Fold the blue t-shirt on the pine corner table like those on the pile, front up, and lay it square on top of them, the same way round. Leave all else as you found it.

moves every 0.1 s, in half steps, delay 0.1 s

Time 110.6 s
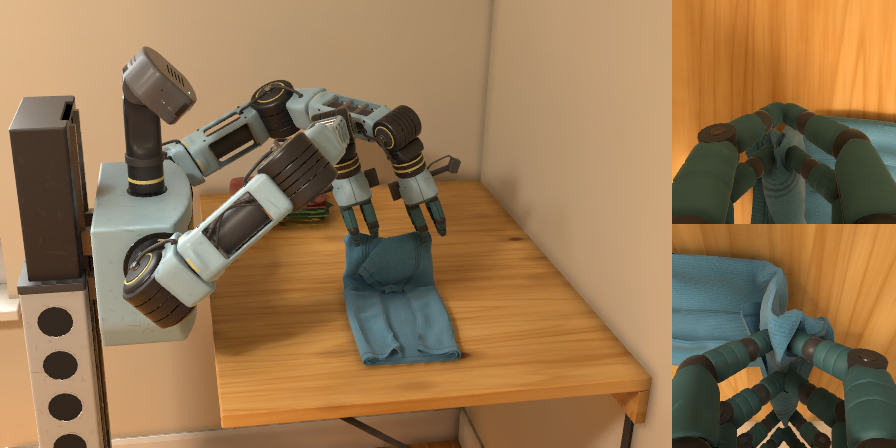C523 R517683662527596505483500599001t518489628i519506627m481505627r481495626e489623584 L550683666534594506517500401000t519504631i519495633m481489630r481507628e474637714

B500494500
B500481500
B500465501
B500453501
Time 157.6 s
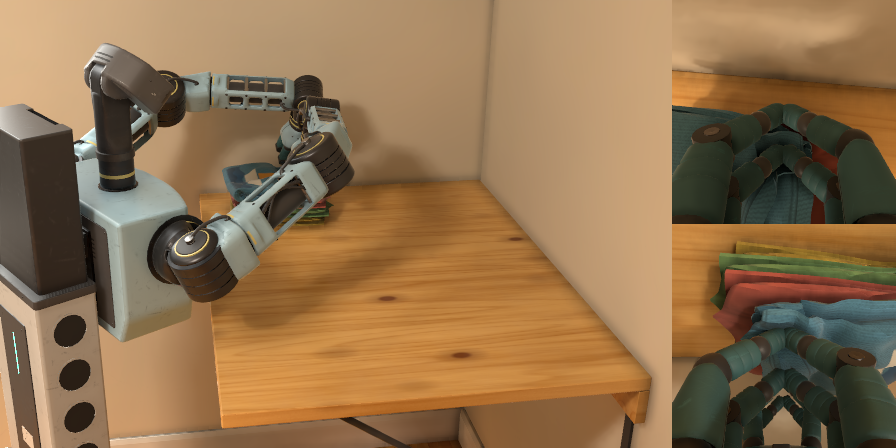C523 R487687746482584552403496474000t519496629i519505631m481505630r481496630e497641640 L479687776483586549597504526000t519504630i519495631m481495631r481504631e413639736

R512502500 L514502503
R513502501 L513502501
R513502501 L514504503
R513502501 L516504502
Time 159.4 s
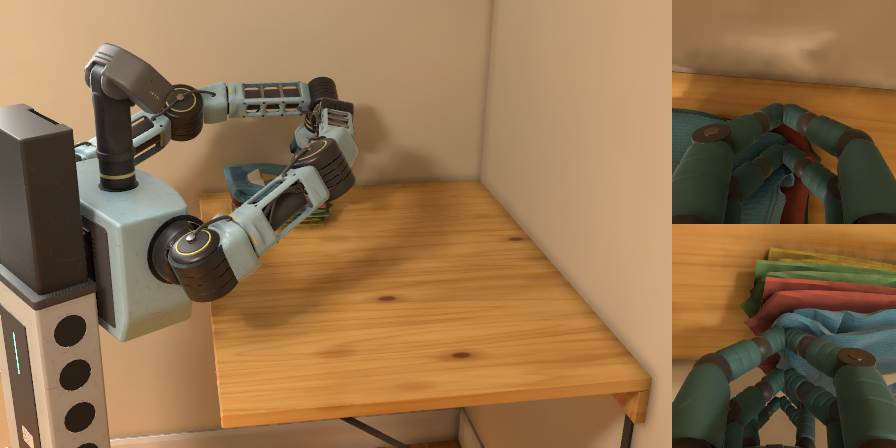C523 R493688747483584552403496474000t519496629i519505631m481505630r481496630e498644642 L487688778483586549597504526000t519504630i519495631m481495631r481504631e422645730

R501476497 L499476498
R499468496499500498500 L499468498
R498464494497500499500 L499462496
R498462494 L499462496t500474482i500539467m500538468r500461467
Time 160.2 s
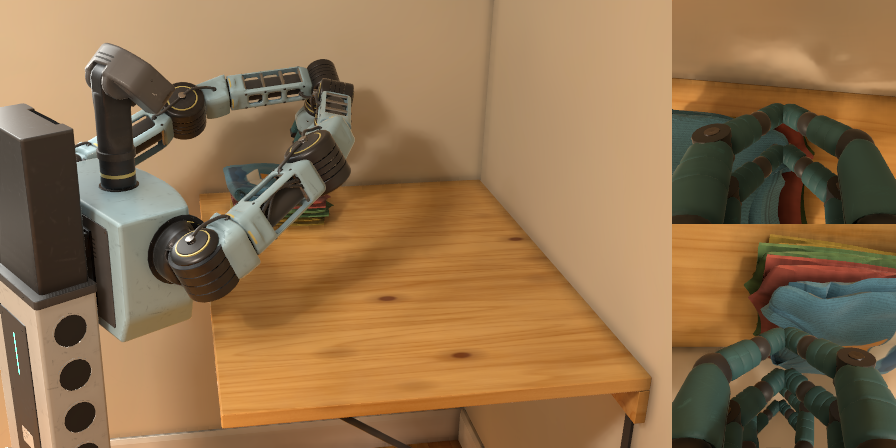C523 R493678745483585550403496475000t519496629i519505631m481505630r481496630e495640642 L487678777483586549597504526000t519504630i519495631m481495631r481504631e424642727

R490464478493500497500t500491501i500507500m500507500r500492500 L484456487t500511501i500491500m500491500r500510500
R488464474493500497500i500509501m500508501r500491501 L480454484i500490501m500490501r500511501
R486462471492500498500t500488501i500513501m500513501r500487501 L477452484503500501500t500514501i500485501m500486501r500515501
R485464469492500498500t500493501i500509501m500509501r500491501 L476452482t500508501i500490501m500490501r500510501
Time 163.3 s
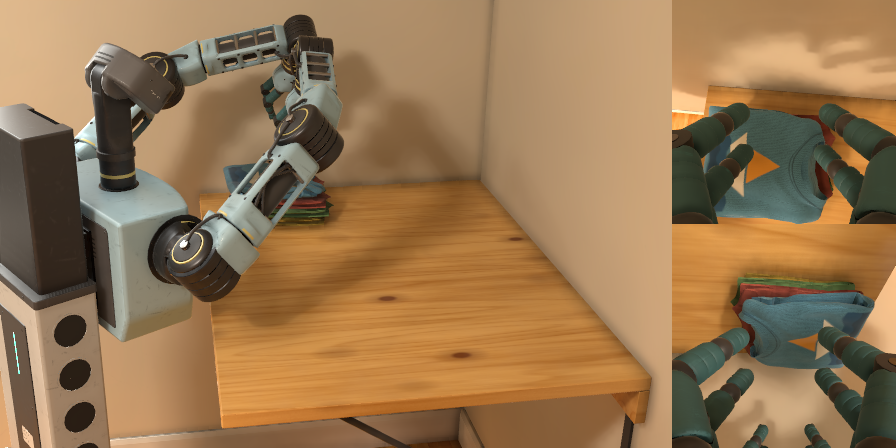C523 R485659728487593535403495477052t519466631i519534631m481534631r481466631e492627634 L475652768483583552597504525052t519534631i519466631m481466631r481534631e412626727

R495486463497512499500t500496500i500505500m500504500r500496500 L492484477500508500500t500504500i500495500m500495500r500505500
R497486459497514499500t500495500i500506500m500506500r500494500 L491482475500508500500t500505500i500494500m500494500r500506500
R495484456497514499500t500495500e504476462 L490482473501510502500t500504500
R495484453496514501500t500495500i500505500m500506500r500494500e503476460 L490480473501510502500t500505500i500495500m500495500r500505500
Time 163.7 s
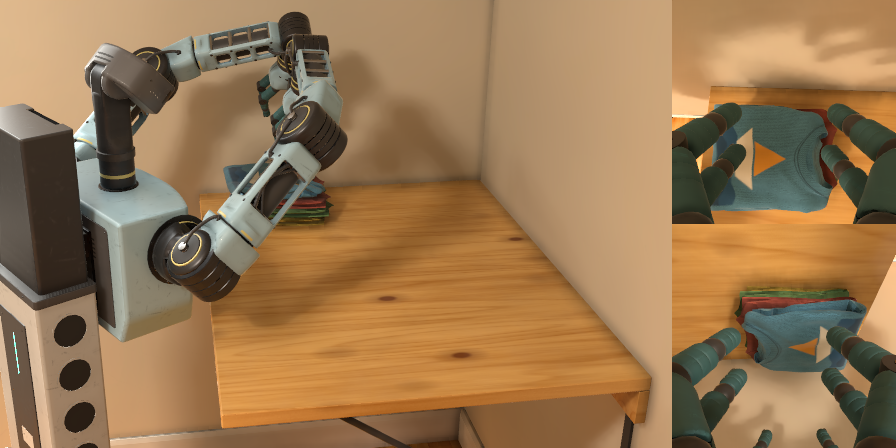C523 R485657722490593535401496484064t519460631i519540631m481540631r481460631e493624628 L474650764486583553598504520064t519540631i519460631m481460631r481540631e409624727

R495484448496516501500t500496500i500505500m500505500r500495500 L489480472501510502500t500504500i500495500m500495500r500505500
R495484448496516501500t500495500i500506500m500506500r500494500 L489478472502510499500t500505500i500495500m500495500r500505500
R494482447496518501500t500496500 L489478469502512499500t500504500i500495500m500495500r500505500
R494482447496518501500t500495500i500505500m500505500r500495500 L489476469502512499500t500505500i500495500m500495500r500505500e480482492
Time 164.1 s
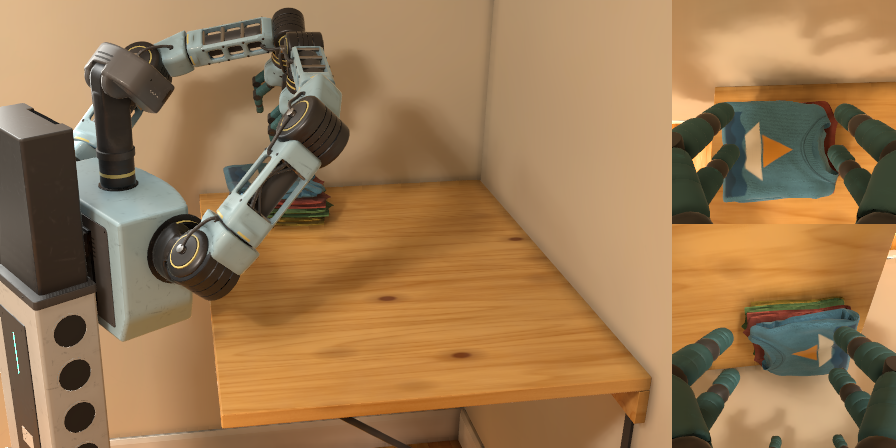C523 R484654714493594534400495493075t519454631i519546631m481546631r481454631e494619620 L473646760489583555599505514075t519545631i519455631m481455631r481545631e405621727

R494482444496518501500t500496500i500504500m500504500r500496500 L488476467501512502500t500505500i500495500m500495500r500505500e480478484
R494482444496516501500t500495500i500506500m500506500r500494500 L486478468501512502500t500505500i500495500m500495500r500505500e480476480
R494482444496516501500t500496500 L488478467500512500500t500504500i500495500m500495500r500505500e480478484
R494482447496518501500t500495500i500506500m500506500r500494500 L489478469502512499500t500505500i500494500m500494500r500506500
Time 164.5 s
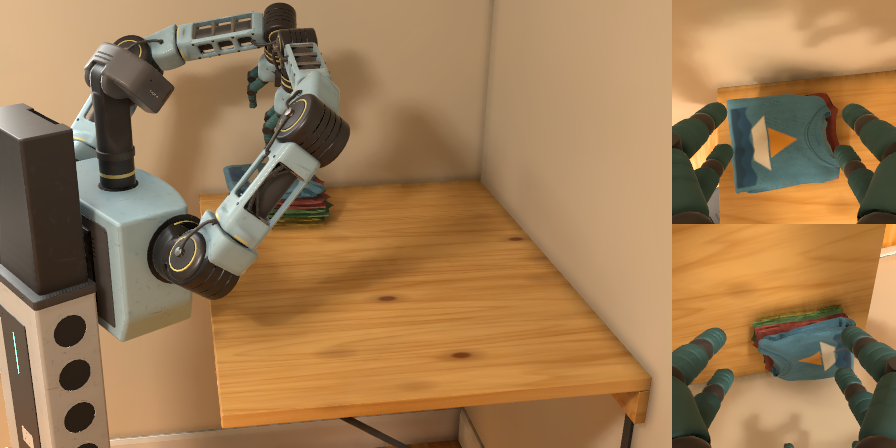C523 R483651704497594533400495504085t519449631i519551631m481551631r481449631e494616612 L471642755493582557600505506086t519551631i519449631m481449631r481551631e401617725

R494482447494518502500t500496500 L489476469500512500500t500504500i500495500m500495500
R494482447494518502500t500494500i500506500m500506500r500494500 L489478472500512500500t500505500i500494500m500494500r500506500
R495482448496516501500 L489478472500512500500t500504500
R494484451496516501500t500494500i500506500m500506500r500494500 L489480472502512499500t500506500i500494500m500494500r500506500
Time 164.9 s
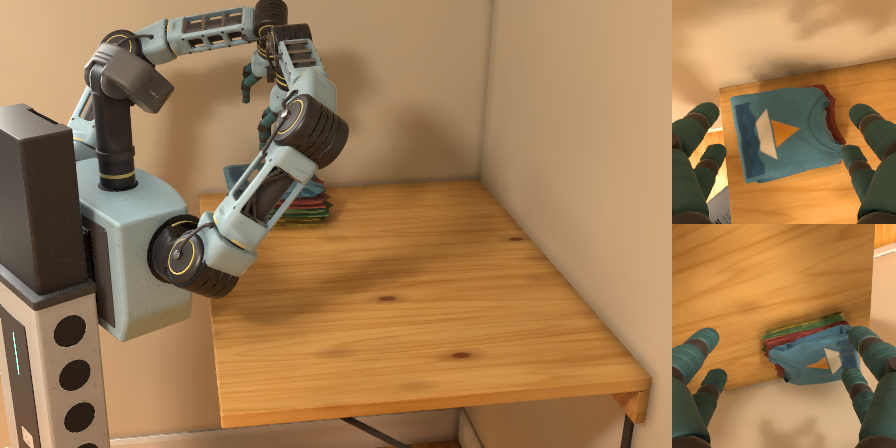C523 R483648695500595530401495515097t519443631i519556631m481557631r481443632e493614605 L469638750497582558600504499097t519557631i519443631m481443631r481556631e398615724

R494486454496514501500 L489480472503510501500
R495486456496514501500t500495500i500505500m500505500r500495500 L490482473503510501500t500505500i500495500m500495500r500506500
R495486460496512501500 L490484478500508500500i500496500r500504500
R496488462497512502500t500497500i500504500m500503500r500497500 L491484479500508500500t500503500i500497500m500497500r500503500
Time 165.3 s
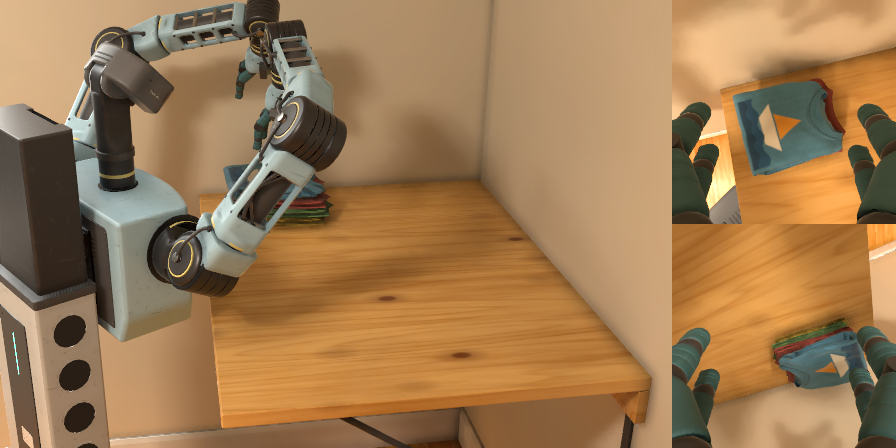C523 R482645686503596528403495525111t519436631i519563631m481563631r481437631e492613597 L468635744501581559600504491111t519564631i519437631m481437631r481564631e394613723

R497488466497512502500i500502500m500502500 L492486481500508500500i500498500m500498500
R497490471498510501500 L493488483r500501500
R497494481 L495492489500504500500
hold
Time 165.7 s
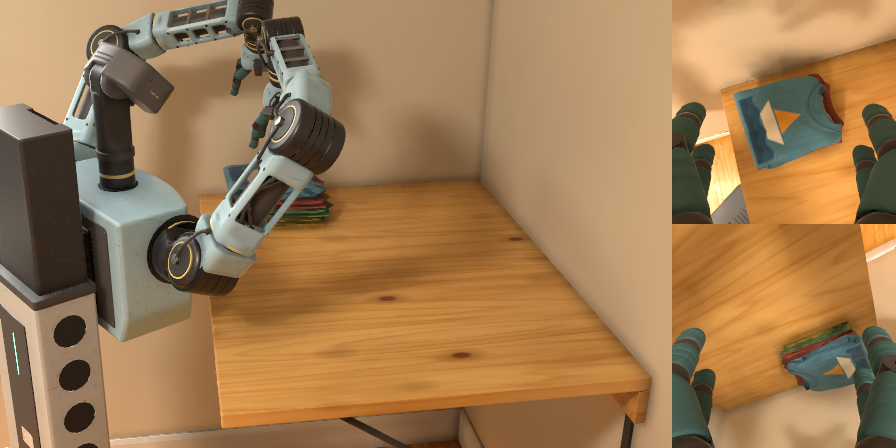C523 R482644681503596527405494531112t519434631i519566631m481566631r481434631e492613594 L467633742504581559599504488112t519566631i519434631m481434631r481566631e393612722

hold
hold
hold
L498498497
hold
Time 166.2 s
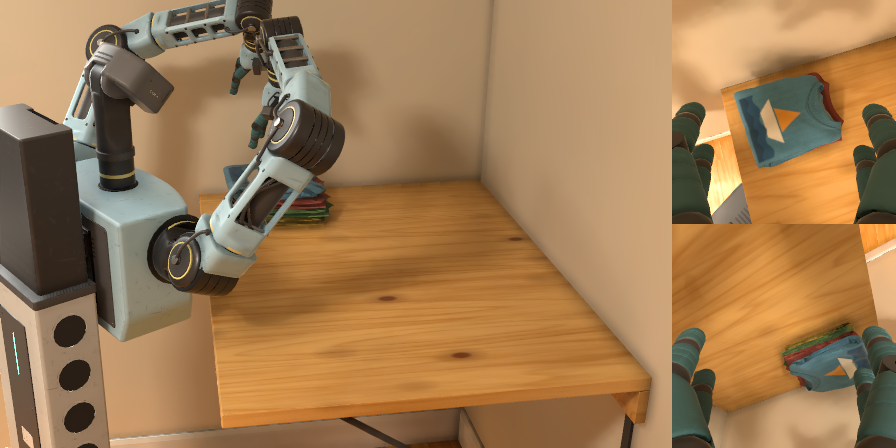C523 R482644680504596527405495532112t519434631i519566631m481566631r481434631e492613593 L467632741504581559599504487112t519566631i519434631m481434631r481566631e393612722

hold
L499498498
hold
hold
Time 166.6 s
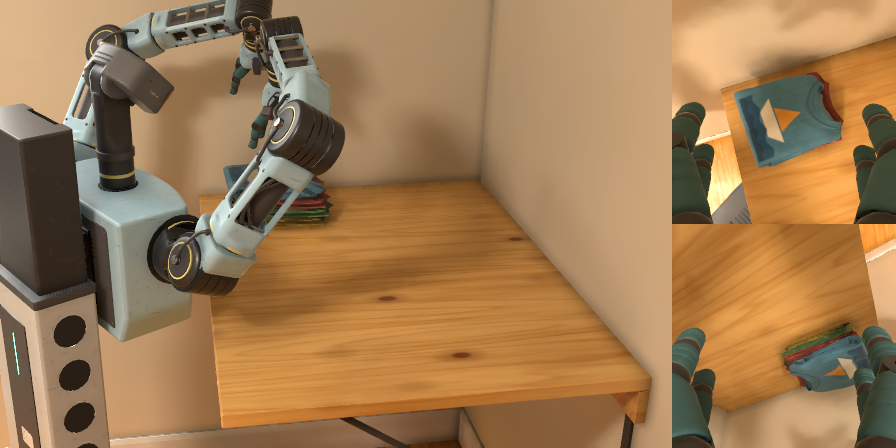C523 R482644680504596527405495532112t519434631i519566631m481566631r481434631e492613593 L467632741504581559599504487112t519566631i519434631m481434631r481566631e393612722

hold
hold
hold
hold
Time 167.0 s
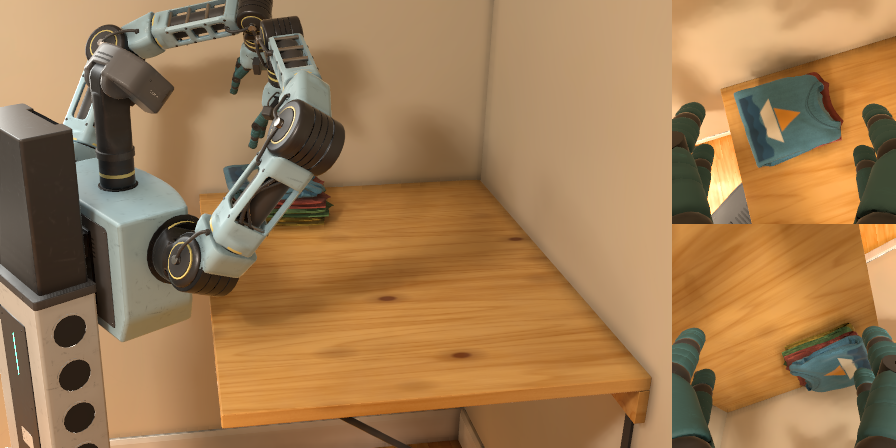C523 R482644680504596527405495532112t519434631i519566631m481566631r481434631e492613593 L467632741504581559599504487112t519566631i519434631m481434631r481566631e393612722

done
